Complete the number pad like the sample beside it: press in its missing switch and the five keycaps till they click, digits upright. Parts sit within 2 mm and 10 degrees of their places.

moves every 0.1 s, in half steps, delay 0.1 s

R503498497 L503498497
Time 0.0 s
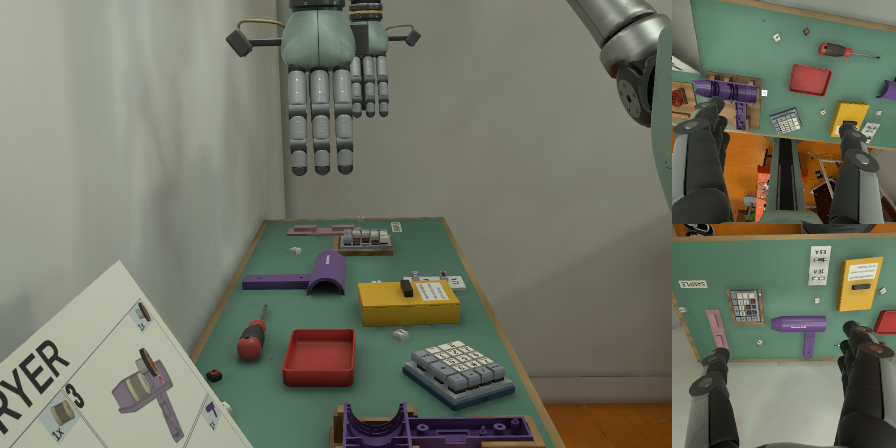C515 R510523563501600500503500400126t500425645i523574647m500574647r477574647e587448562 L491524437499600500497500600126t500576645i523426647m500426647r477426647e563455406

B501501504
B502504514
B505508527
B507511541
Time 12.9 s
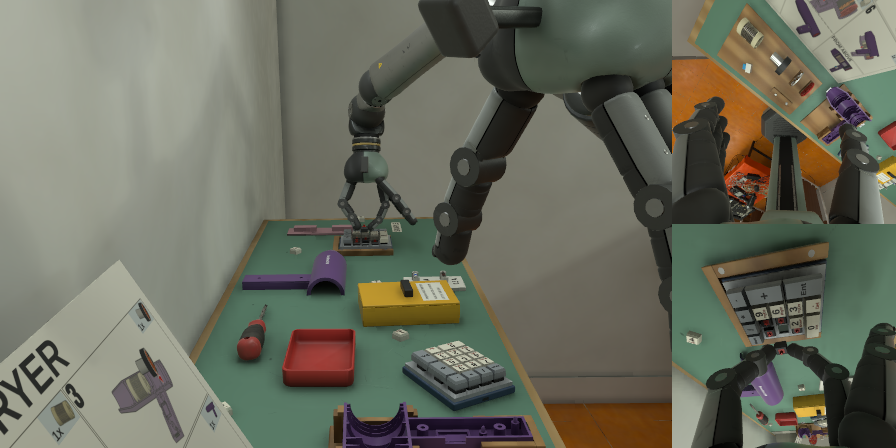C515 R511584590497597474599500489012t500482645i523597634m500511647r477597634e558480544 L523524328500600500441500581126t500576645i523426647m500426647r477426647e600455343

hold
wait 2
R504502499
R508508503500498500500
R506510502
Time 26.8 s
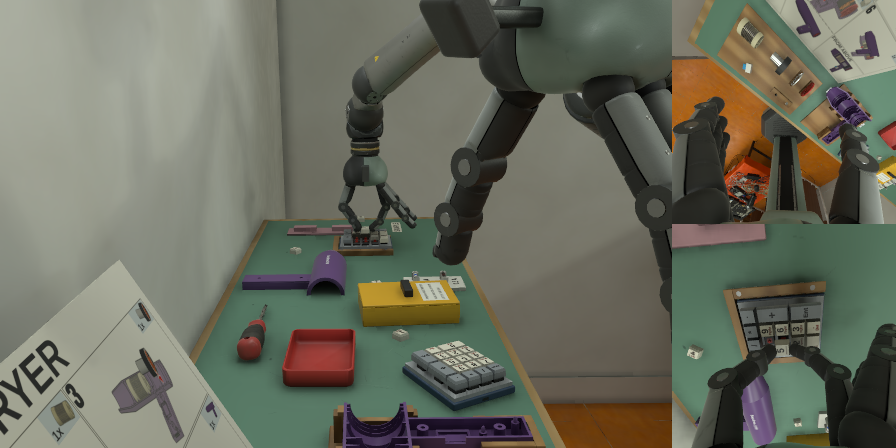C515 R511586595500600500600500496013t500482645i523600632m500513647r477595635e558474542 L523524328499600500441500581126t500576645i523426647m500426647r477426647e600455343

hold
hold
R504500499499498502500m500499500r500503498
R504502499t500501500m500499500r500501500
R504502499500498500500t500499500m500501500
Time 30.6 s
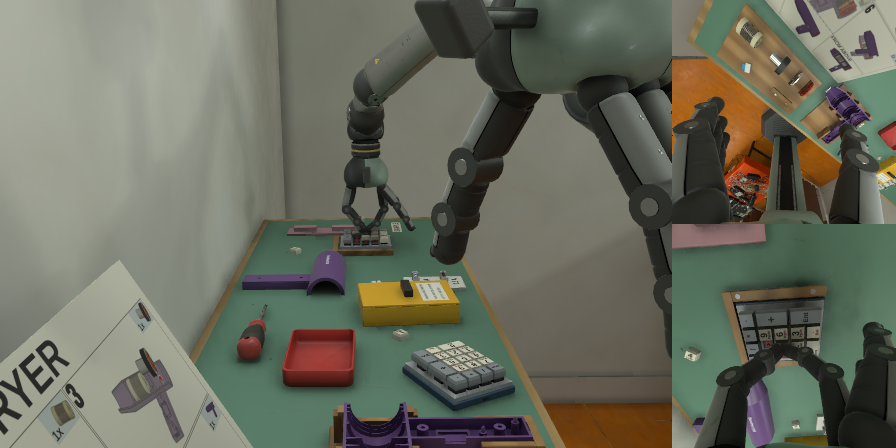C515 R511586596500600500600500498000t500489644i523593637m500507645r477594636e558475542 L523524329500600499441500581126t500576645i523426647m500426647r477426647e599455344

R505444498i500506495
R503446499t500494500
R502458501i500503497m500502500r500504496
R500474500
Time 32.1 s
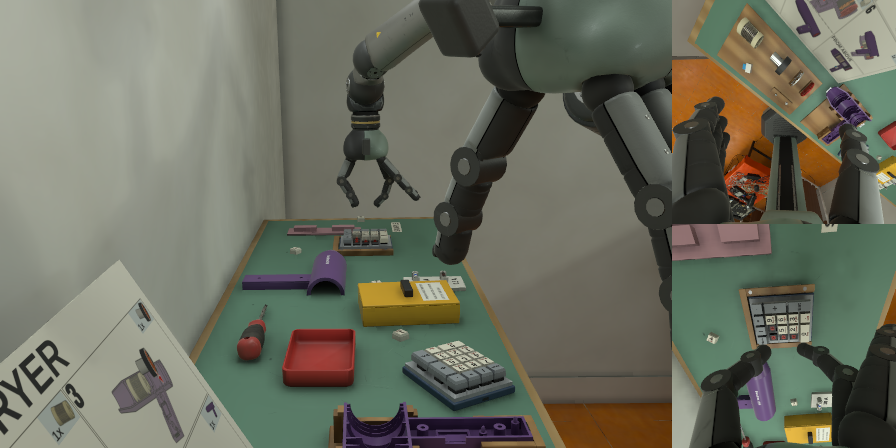C515 R511573595500600500600500498029t500476645i523601631m500523647r477601631e560467538 L523524328499600499441500581126t500576645i523426647m500426647r477426647e600455343

B499499500
Rr500503498 B496493497
B489482491
Rr500502498 B480470484
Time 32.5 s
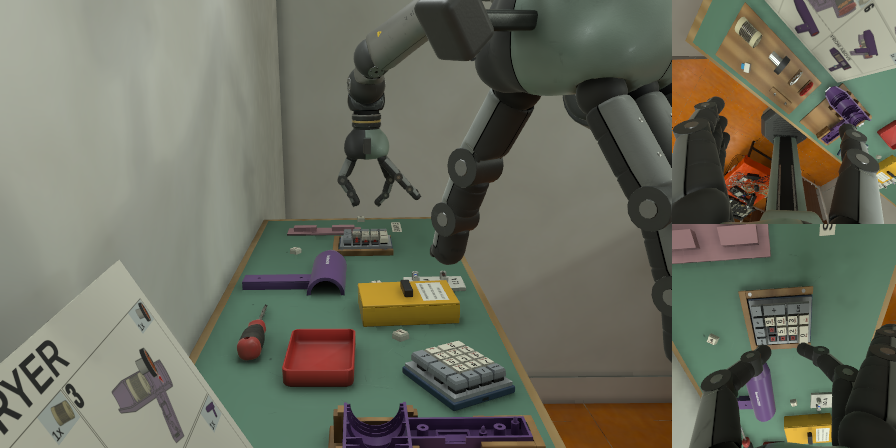C515 R512572597500600501600500497029t500476645i523601631m500523647r477601630e560467540 L522524330499600500442500581126t500576645i523426647m500426647r477426647e599455345

B473460479
B468454476
B467452475
B468453476
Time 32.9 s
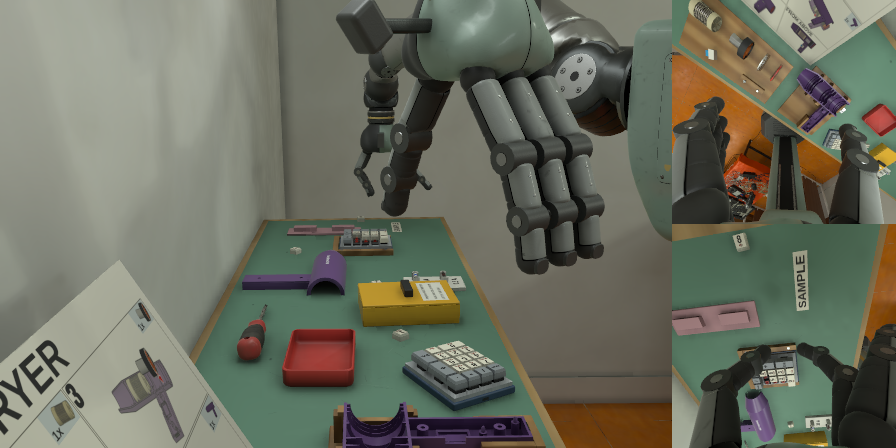C515 R523573628500600500600500491029t500476645i523601631m500523647r477603629e566468563 L516524361499600499447500585126t500576645i523426647m500426647r477426647e594455366

B473460479
B480469484
B487479489
hold
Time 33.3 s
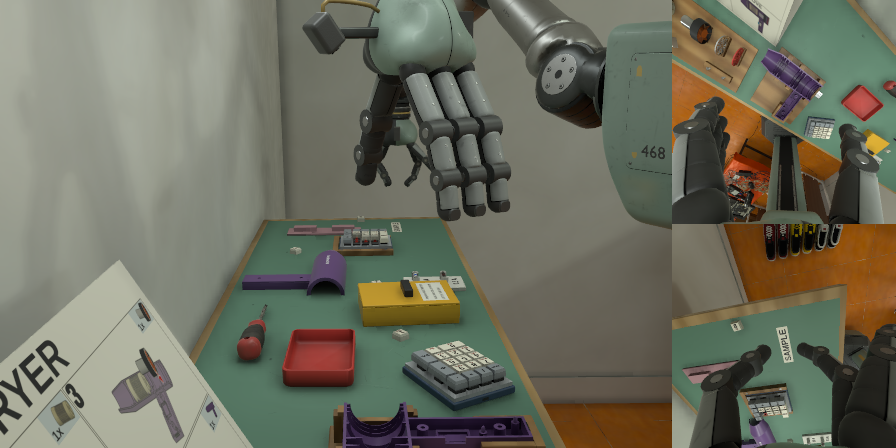C515 R534573654500600500599500485029t500476645i523601631m500523647r477603629e574467588 L511524387499600499452500588126t500576645i523426647m500426647r477426647e589455390

hold
hold
hold
hold
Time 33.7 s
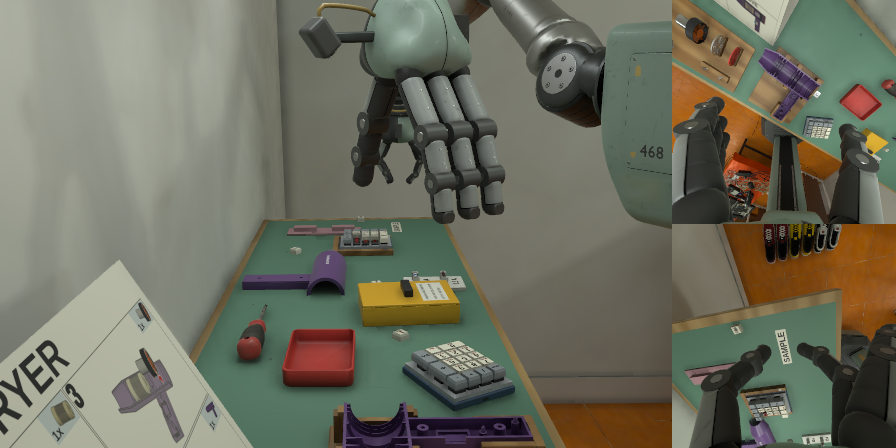C515 R534572654500600500599500485029t500476645i523601631m500523647r477603629e575467591 L511524387499600500452500588126t500576645i523426647m500426647r477426647e589455393

hold
hold
hold
hold
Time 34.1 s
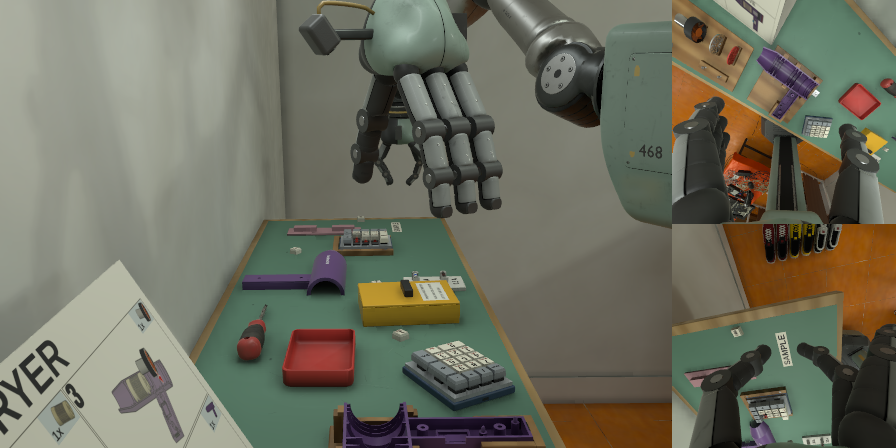C515 R534573655500600500599500485029t500476645i523601631m500523647r477603629e575467592 L511524389499600499452500588126t500576645i523426647m500426647r477426647e589455393

hold
R502498488
R499500472
R497500448
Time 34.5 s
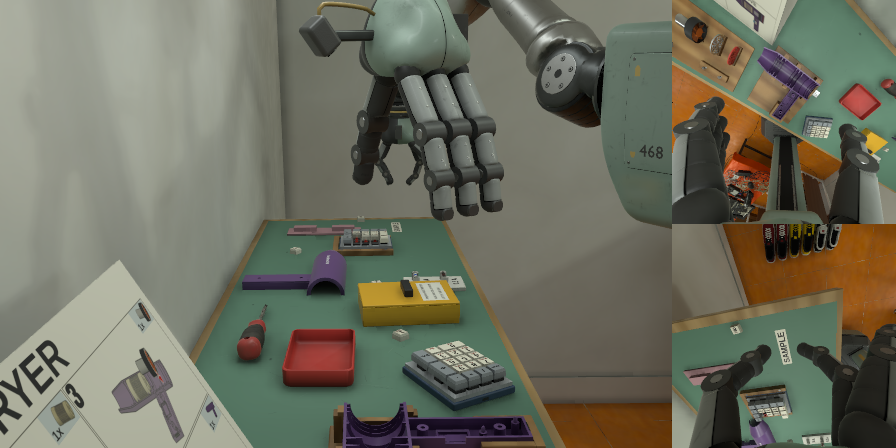C515 R534573653500600500599500485029t500476645i523601631m500523647r477603629e575467591 L511524388499600500452500588126t500576645i523426647m500426647r477426647e589455393

R497498429
R496498409
R493500392
R493500381
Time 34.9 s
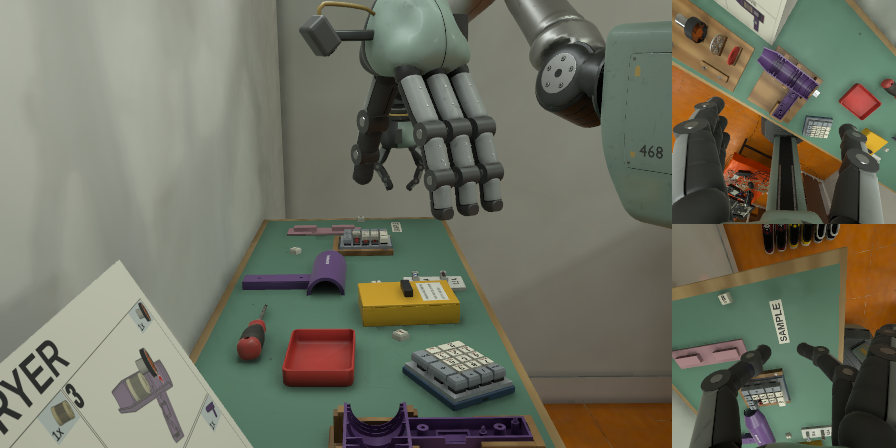C515 R533573636500600500599500485029t500476645i523601631m500523647r477603629e580460588 L511524388499600500452500588126t500576645i523426647m500426647r477426647e589455393

R491500376
R491502374
R491502376
R491502374498498499500e515498499
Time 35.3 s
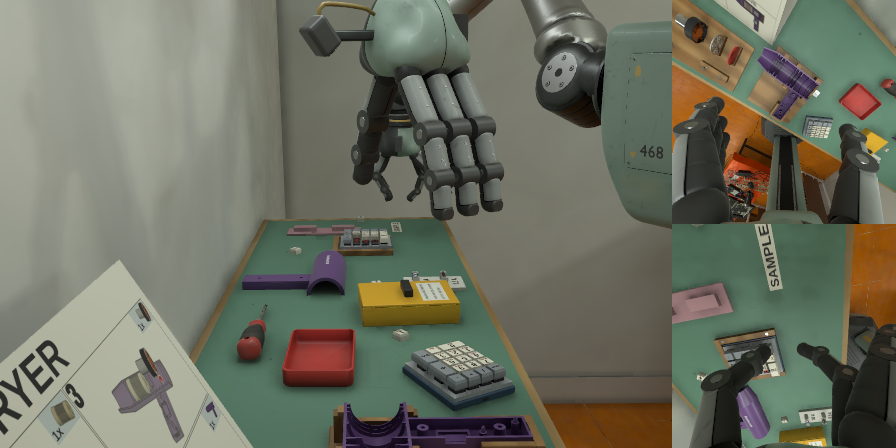C515 R530574609500600501599500485029t500476645i523601631m500523647r477603629e585454583 L511524388499600500452500588126t500576645i523426647m500426647r477426647e588455393

R492502372e525526526
R491500374e523552548
R491500374e498550542
R491500376500498500500e467530522
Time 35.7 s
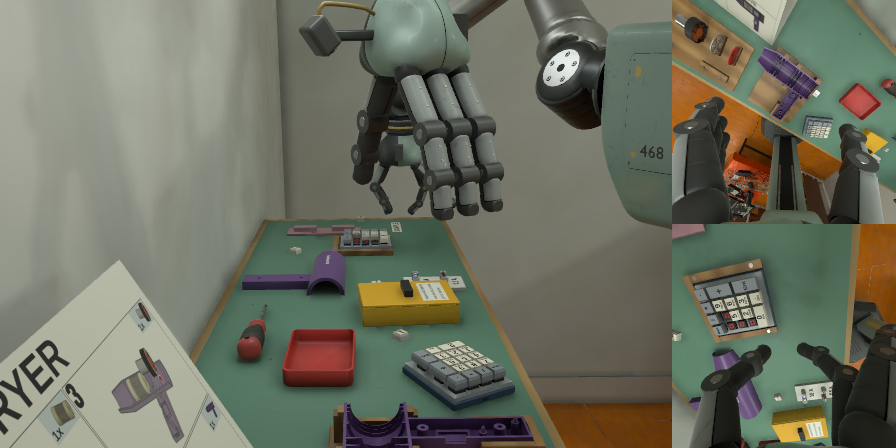C515 R527575581500600500599500485029t500476645i523601631m500523647r477603629e590458587 L511524388499600500452500588126t500576645i523426647m500426647r477426647e588455394

R489502373
R490502371
R492502372e416522498
R493502375e405520488
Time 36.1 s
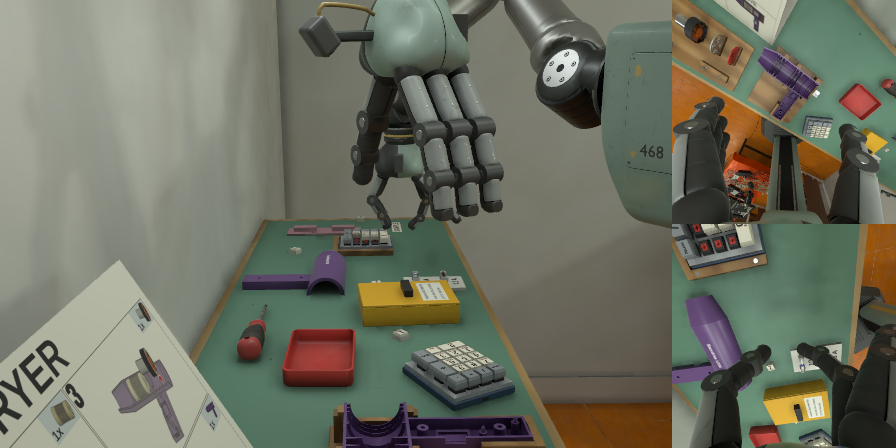C515 R525576554500600501599500486029t500476645i523601631m500523647r477603629e580464590 L511524388499600500452500588126t500576645i523426647m500426647r477426647e588455393

R492502377e393526479
R493500387e397530474
R493500400499500502500e407522463
R493500406e412510450
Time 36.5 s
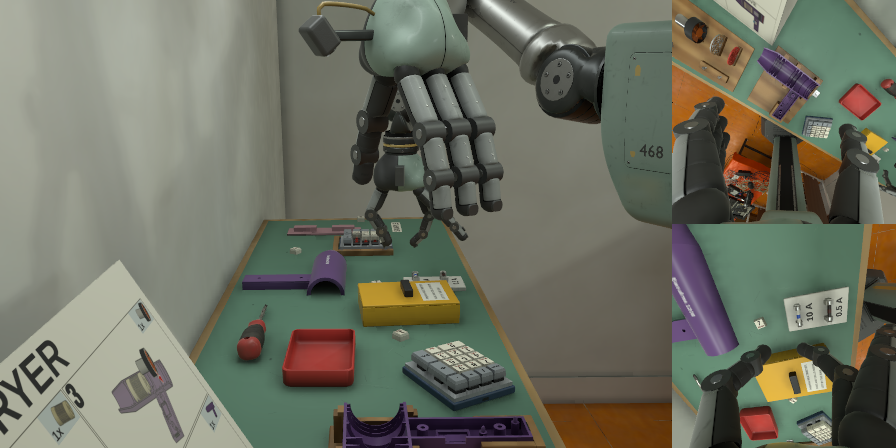C515 R523576531500600501599500486029t500476645i523601631m500523647r477603629e558469586 L511524388499600500452500588126t500576645i523426647m500426647r477426647e589455393

R493498406e419490434
R491498404
R492502396
R490506382
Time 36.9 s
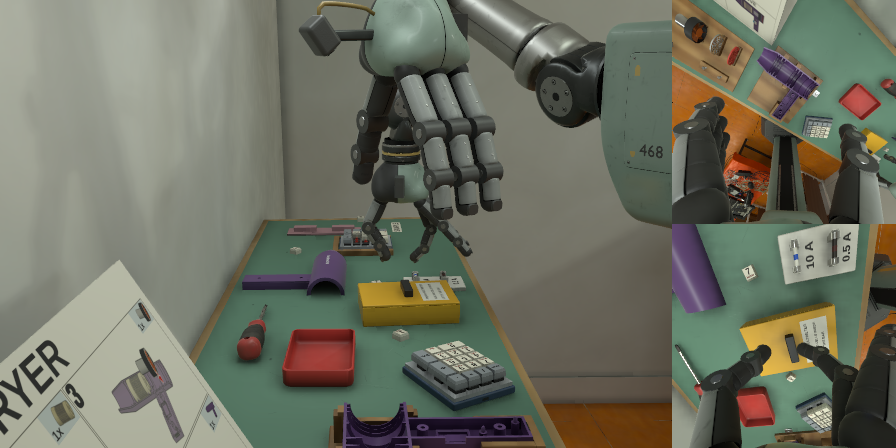C515 R521577511500600501599500486029t500476645i523601631m500523647r477603629e541466571 L511524388499600499452500588126t500576645i523426647m500426647r477426647e589455393

R490518382498498499500e427504388
R492528396e426544415
R496538422497498501500e435558437
R498546451e453548452
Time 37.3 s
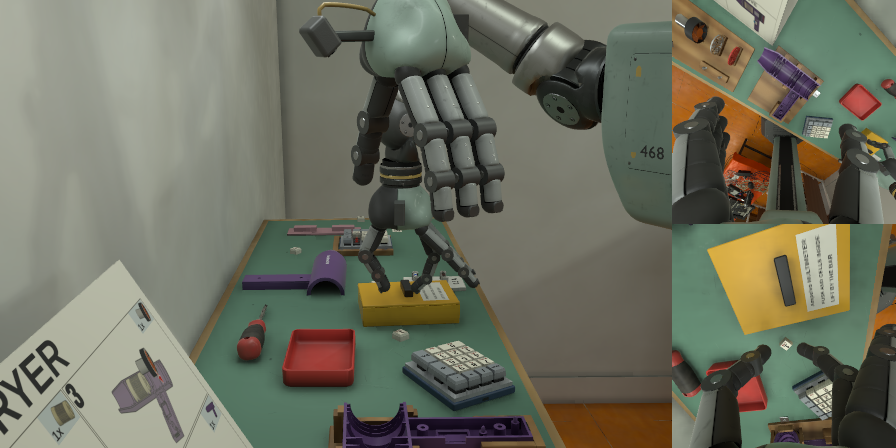C515 R519581486500600501599500487029t500476645i523601631m500523647r477603629e525466547 L511524388499600500452500588126t500576645i523426647m500426647r477426647e589455393

R500542477
R501530490
R501516498
R502506501
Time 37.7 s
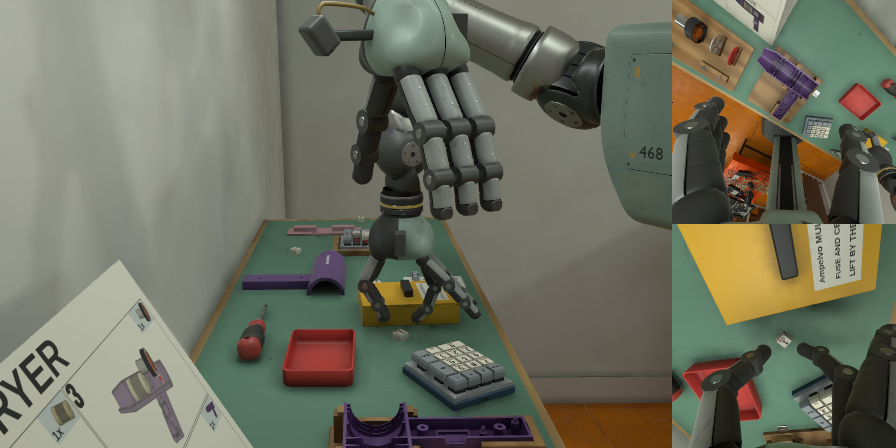C515 R518591479500600500599500487029t500476645i523601631m500523647r477603629e518473539 L511524388499600500452500588126t500576645i523426647m500426647r477426647e589455394

hold
hold
hold
R503508499t500502500i500502498m500498500
R505520498t500505500m500495500
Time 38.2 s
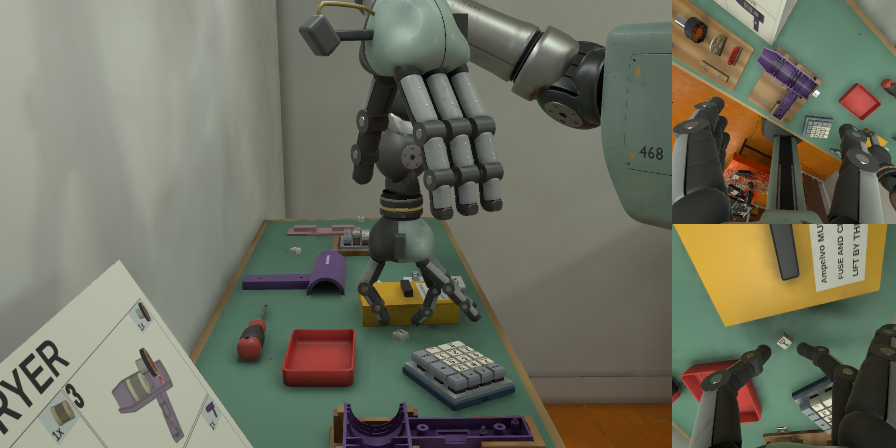C515 R518591480500600500599500487029t500476645i523601631m500523647r477603629e518474539 L511524388499600500452500588126t500576645i523426647m500426647r477426647e589455394

R504522499
R503518499t500505500m500495500
R503512499t500505500m500495500
R503506499t500502500m500498500
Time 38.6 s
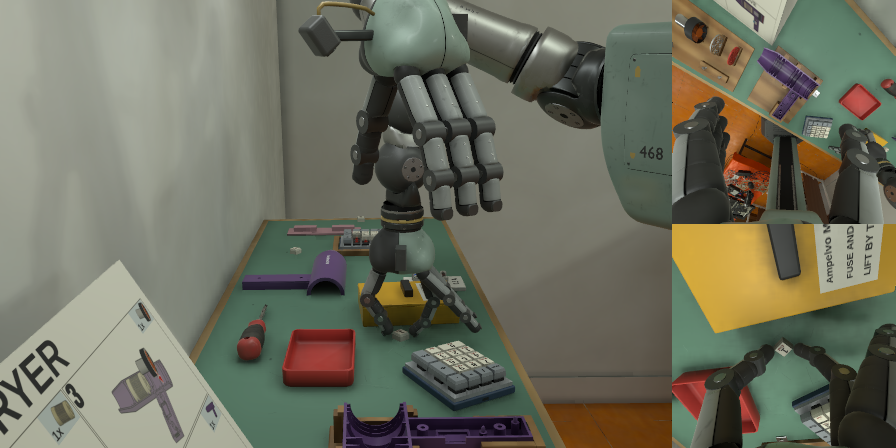C515 R518596479500600500599500487020t500480645i523600632m500518647r477603629e516476537 L511524388499600500452500588126t500576645i523426647m500426647r477426647e589455394

Ri500502498m500498499r500498502
Ri500501499r500497503
Rr500496503
Ri500501499r500498502
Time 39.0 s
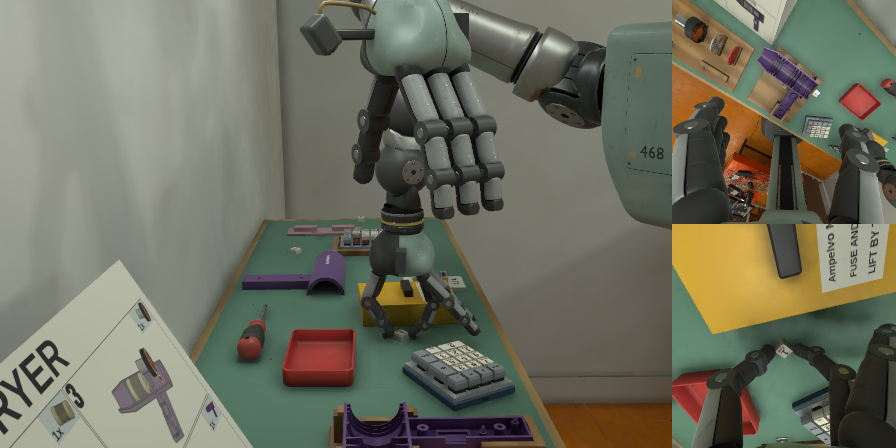C515 R518596479499600500599501487019t500481645i523600632m500518646r477602629e516477537 L511524388499600500452500588126t500576645i523426647m500426647r477426647e589455394

hold
Ri500501499r500498501
Rr500499500
R504494499
R504482501501502498500r500500501
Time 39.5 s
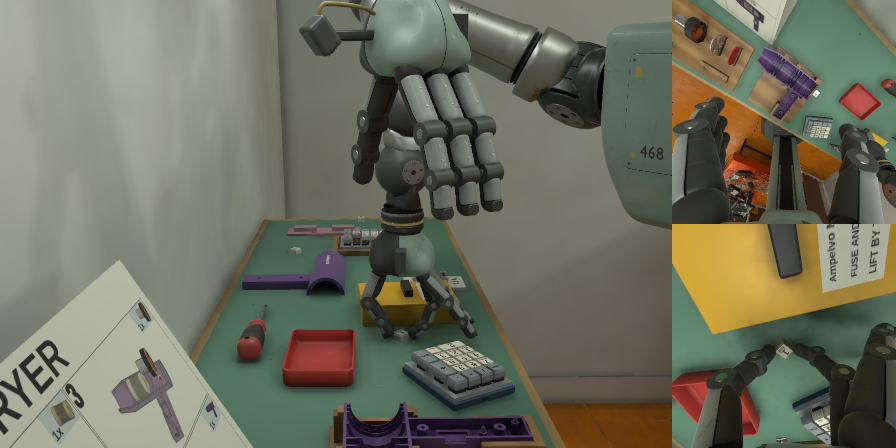C515 R518596479499600500599501487019t500481645i523597634m500518646r477598633e516477537 L511524388499600500452500588126t500576645i523426647m500426647r477426647e589455394

R502462505500510500500
R504444514500520500500
R503432541500534500500t500501499
R501432570500548500500
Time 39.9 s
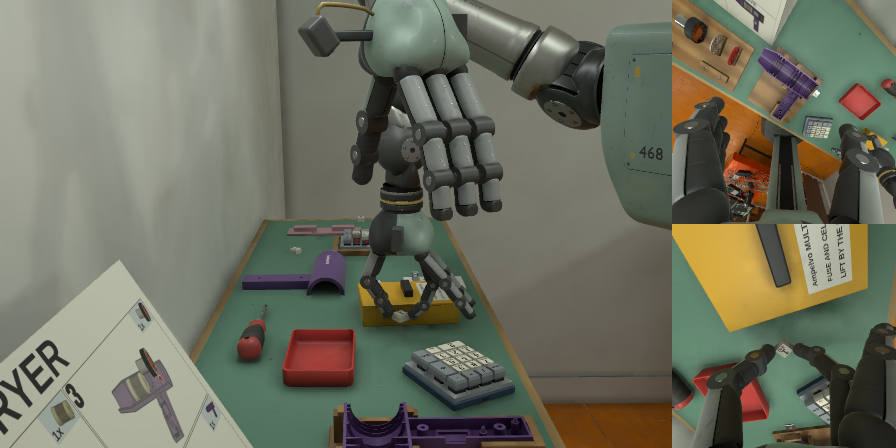C515 R518589481500600500598500480020t500481645i523597634m500518646r477598633e519473542 L511524388500600500452500588126t500576645i523426647m500426647r477426647e589455394

R499448599500560500500e550518623
R497470618500564500500r500500499e554550636
R497484628500568500500e564578639
R499494623500566500500r500500499
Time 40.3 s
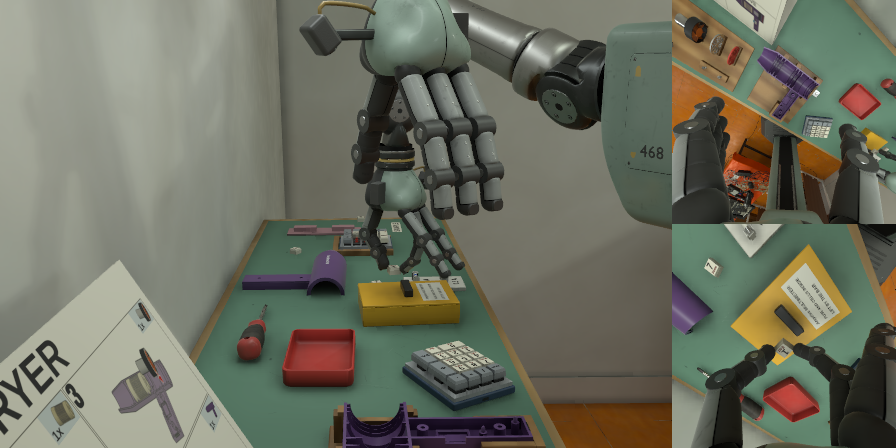C515 R518578501500600499581500441020t500481645i523597634m500518646r477597634e531477568 L511524388499600500452500588126t500576645i523426647m500426647r477426647e589455393

R500500589502550501500r500501500
R502500556504532499500e531534538
R500498542504524499500e530498523
R500496542502522501500e536488519
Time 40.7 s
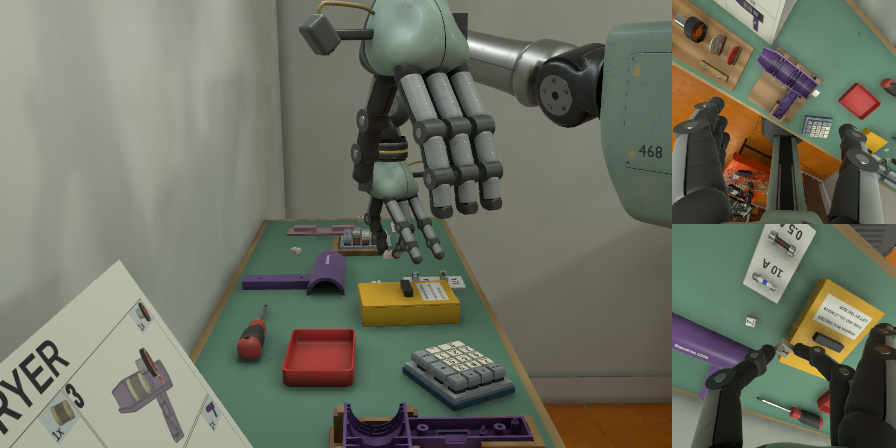C515 R517578521500600499554499416020t500481645i523597634m500518646r477599633e542495588 L511524389499600499452500588126t500576645i523426647m500426647r477426647e589455393

R502498543502522501500r500501499e536490523
R501498547502524501500e540470518
R502500562500532500500e560430510
R502500579500542500500e577406504
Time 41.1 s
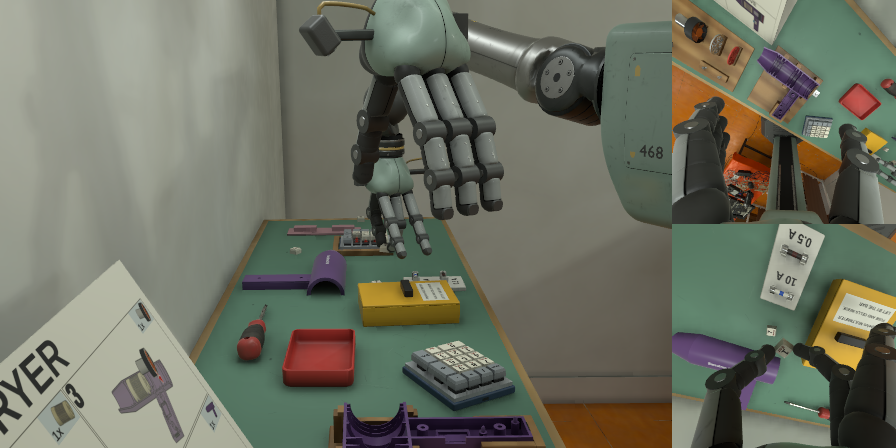C515 R517578531500600500536500407020t500481645i523597634m500518646r477597634e551492593 L511524388499600500452500588126t500576645i523426647m500426647r477426647e589455393

R504498591500548500500e579424504
R502498604500556500500e575450505
R497498622500564500500
R499500629500568500500
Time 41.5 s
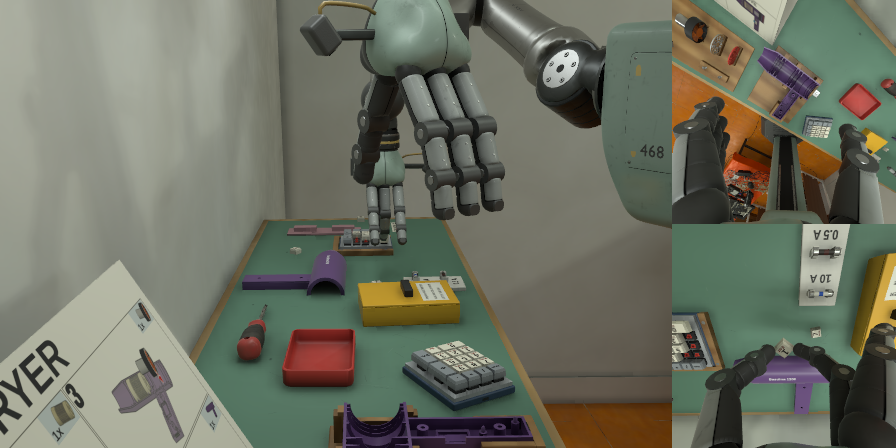C515 R516577553500600500497500400020t500481645i523597634m500518646r477597634e568475594 L511524388499600500452500588126t500576645i523426647m500426647r477426647e589455393

R499502623500566500500
R501504613500564500500
R500508602500558500500
R499514580500548500500
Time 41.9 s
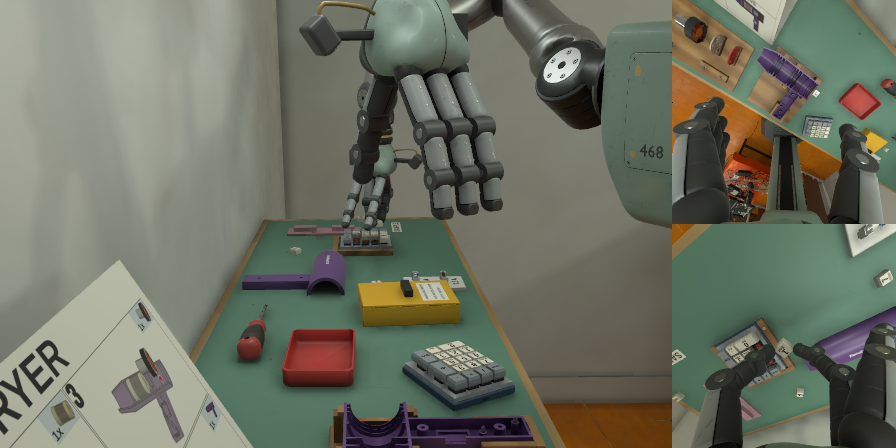C515 R516578577500600500454499411020t500481645i523597634m500518646r477597634e580471595 L511524388499600500452500588126t500576645i523426647m500426647r477426647e589455393

R500520559502540501500
R501522532502528501500
R503518510500516500500
R503512499500508500500
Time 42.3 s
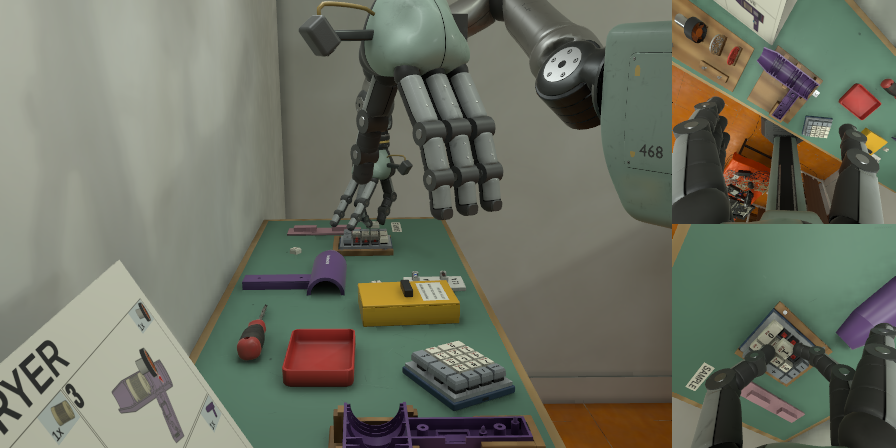C515 R515583590500600500429499430020t500481645i523597634m500518646r477597634e582473596 L511524388499600500452500588126t500576645i523426647m500426647r477426647e589455393

hold
hold
hold
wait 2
R503504499500502500500
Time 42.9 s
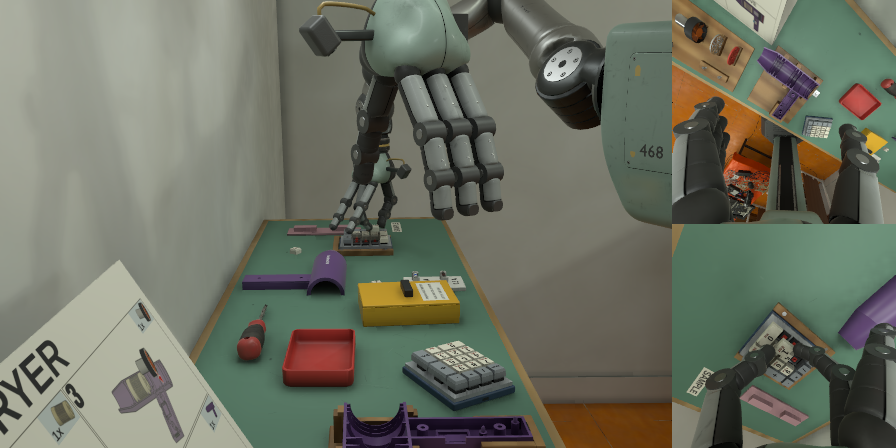C515 R515584590500600500427500432020t500481645i523597634m500518646r477597634e581474597 L511524388499600500452500588126t500576645i523426647m500426647r477426647e589455393

R501510498
R501512498
R503508499
R503504499
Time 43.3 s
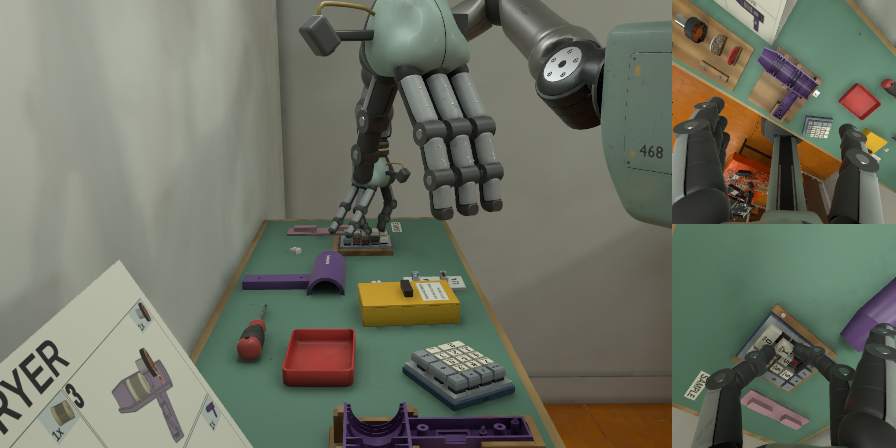C515 R515587590500600500427500432020t500481645i523597634m500518646r477597634e580475597 L511524388499600500452500588126t500576645i523426647m500426647r477426647e589455393

R503502499
hold
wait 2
R504498499t500501500i500501499m500499500r500501499
Rt500501500i500501500m500499500r500501500
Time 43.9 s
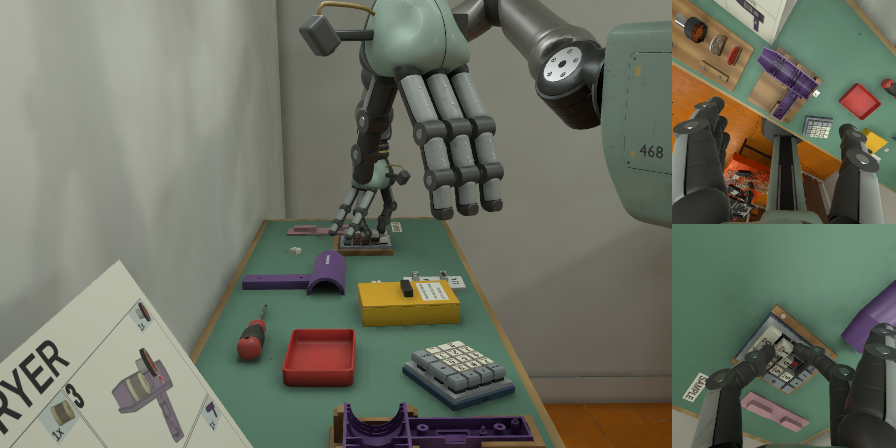C515 R515587590500600500427500432020t500481645i523597634m500518646r477597634e580475597 L511524388499600500452500588126t500576645i523426647m500426647r477426647e589455393

Rt500499500m500501500
Ri500501499r500501499
Rt500498500i500500501m500502500r500500501
Rt500498500i500498502r500498502
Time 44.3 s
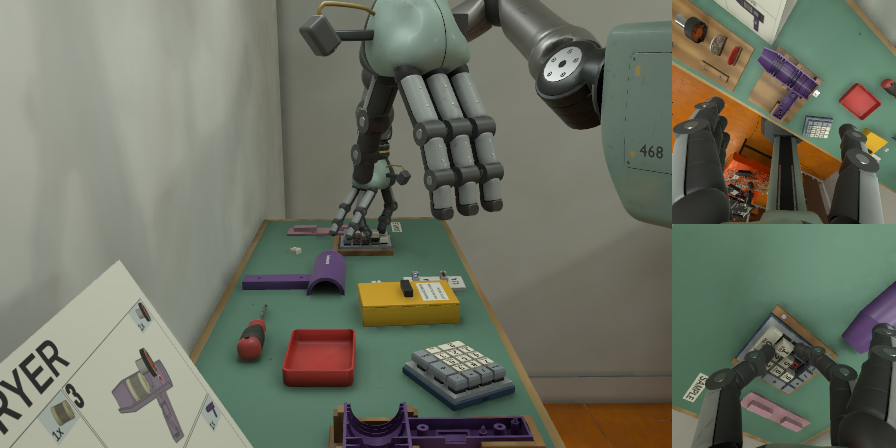C515 R515587590500600500427500432021t500480645i523597634m500519646r477597634e580475597 L511524388499600500452500588126t500576645i523426647m500426647r477426647e589455393

Rt500498500i500501499r500501499
Rt500498500i500504497m500501500r500504497
hold
Rm500501500
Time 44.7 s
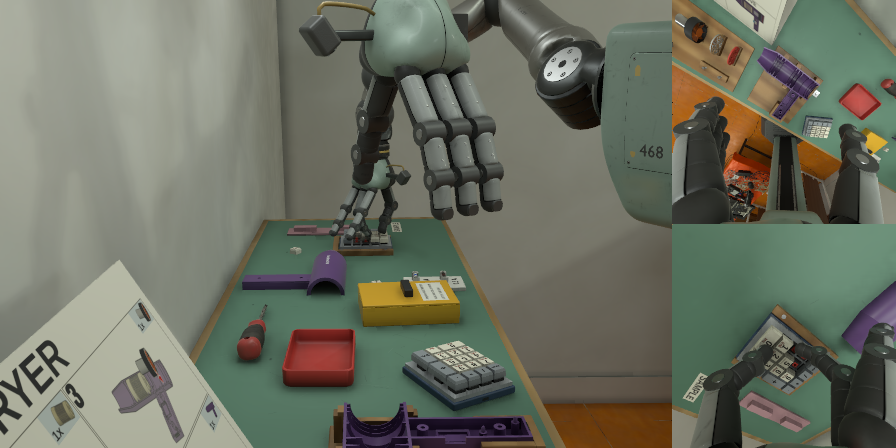C515 R515587590500600500427500432025t500478645i523597634m500521647r477597634e580475597 L511524388499600500452500588126t500576645i523426647m500426647r477426647e589455393

Ri500504496r500504496
Ri500504496r500504496
Rt500502500m500498500
R501496496t500505500m500495500
R500494494
R499494496t500505500m500495500
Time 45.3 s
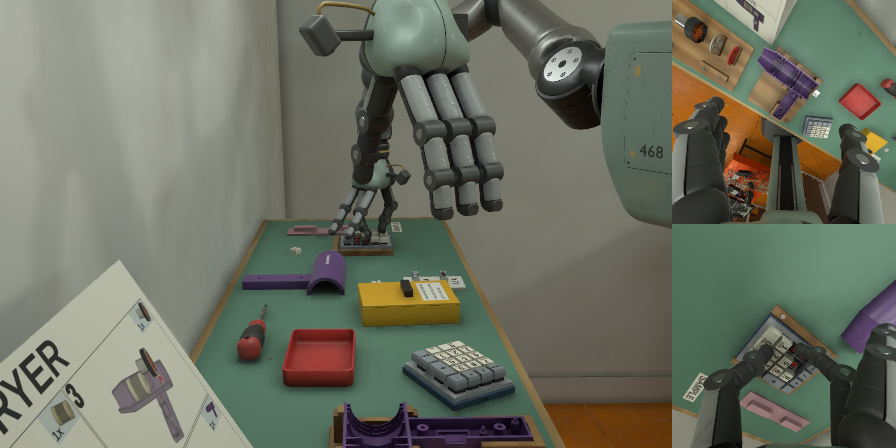C515 R515587590500600500427500432021t500480645i523598633m500519647r477598633e580475597 L511524388499600500452500588126t500576645i523426647m500426647r477426647e589455393

Rt500505500m500495500
Rt500505500m500495500
Rt500505500m500495500
R503500499t500505500m500495500
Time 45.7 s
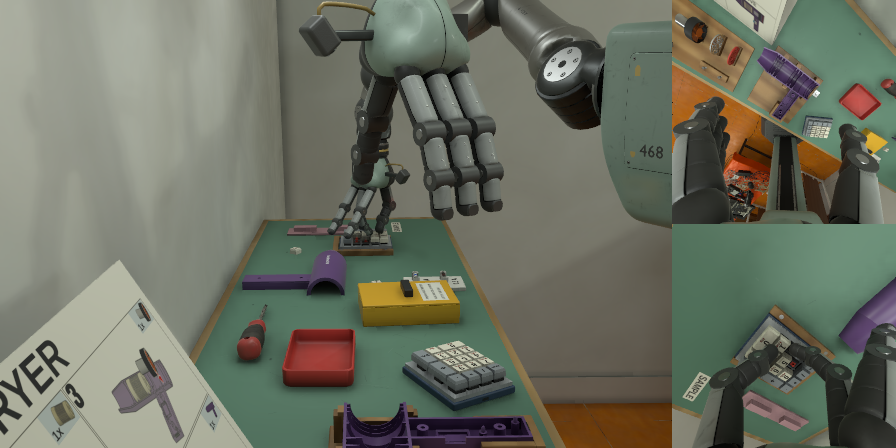C515 R515587589500600500427500432010t500485645i523598633m500513647r477598633e579475597 L511524388499600500452500588126t500576645i523426647m500426647r477426647e589455393

R503502499t500505500m500495500
R503504499t500505500m500495500
R503506499t500505500m500495500
R503510499t500505500m500499500
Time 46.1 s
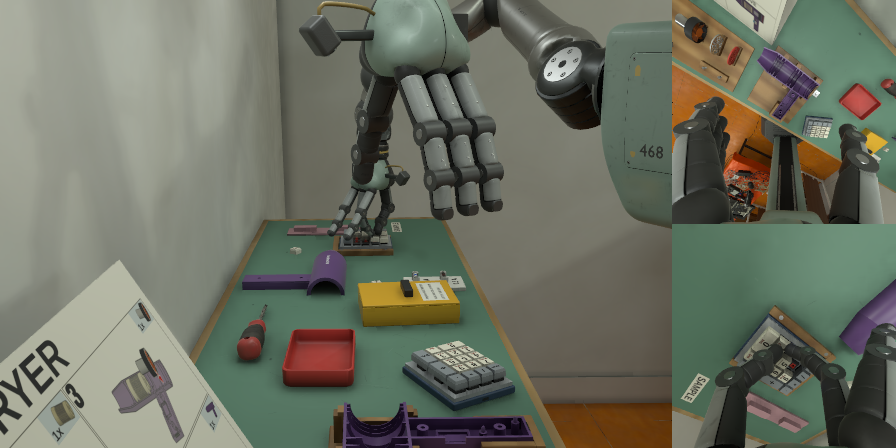C515 R515587589500600500427500432001t500489645i523598633m500509647r477598633e579476597 L511524388499600500452500588126t500576645i523426647m500426647r477426647e589455393

R503514499t500502499i500504497m500494497r500504497
R503520499t500503498i500501499m500491495r500501499
R503524499i500499500r500499500
R503524499i500497502r500497502
